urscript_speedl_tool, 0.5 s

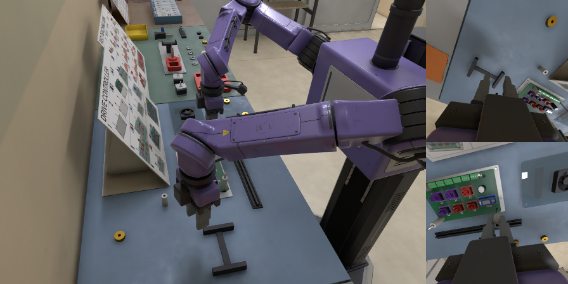R 10 593 793, 0 100 0, -22 0 98, 15. L -18 565 425, 0 100 1, -54 -1 84, 31. Base. Camera 696, 2 64 77, 100 -3 0

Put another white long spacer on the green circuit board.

speedl(in_tool([0.000, 0.000, 0.073, 0.00, 0.00, 0.00]), a=5) # right
rq_move(255) # right
speedl(in_tool([0.000, 0.000, 0.000, 0.00, 0.00, 0.00]), a=5) # left
rq_move(171) # left
set_base([0.000, 0.000, 0.000])
